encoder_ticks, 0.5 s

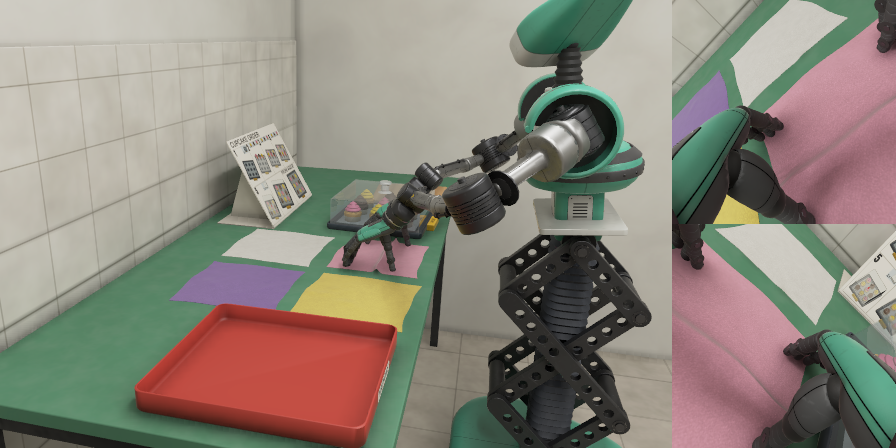R joints 45 43 -68 115 19 -71 64, 460 -89 13, 1 1 -100, 99 10 1, 96, tips 15 -12 123, 21 103 125, 4 107 125, -13 107 122, -28 104 102. L joints 63 48 -87 113 25 -63 73, 471 103 14, 1 -2 -100, -99 12 -1, 96, tips 15 12 123, 21 -106 124, 4 -106 126, -13 -107 122, -28 -104 102. Torso joints 277. Base. Camera 205 1543 585, 23 -92 -30, -97 -25 2
2557,2542,1271,3351,2261,1245,2779,96,15,-12,123,21,103,125,4,107,125,-13,107,122,-28,104,102,2765,2596,1054,3337,2336,1334,2877,96,15,12,123,21,-106,124,4,-106,126,-13,-107,122,-28,-104,102,277,0,0,2048

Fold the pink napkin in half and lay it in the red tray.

2557,2540,1270,3345,2267,1249,2775,71,16,11,127,21,94,128,4,101,126,-13,100,122,-27,100,104,2767,2593,1053,3329,2345,1338,2871,66,16,-15,127,21,-94,128,4,-99,126,-13,-101,122,-28,-100,104,276,0,0,2048
